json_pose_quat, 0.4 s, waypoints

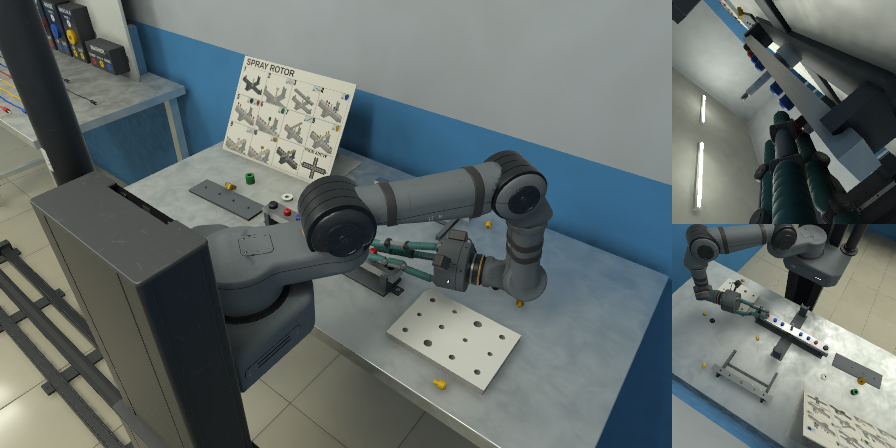R 402 -25 86, -25 96 -10, 5 -9 -99, 21. Base. Camera -276 -479 777, 61 51 -61, 64 -77 -1
{"arm": {"position": [0.402, -0.025, 0.086], "rotation": [0.665, -0.735, -0.105, 0.077], "gripper": 0.021}, "base": [0.000, 0.000, 0.000]}

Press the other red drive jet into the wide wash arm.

{"arm": {"position": [0.402, -0.025, 0.079], "gripper": 0.010}}
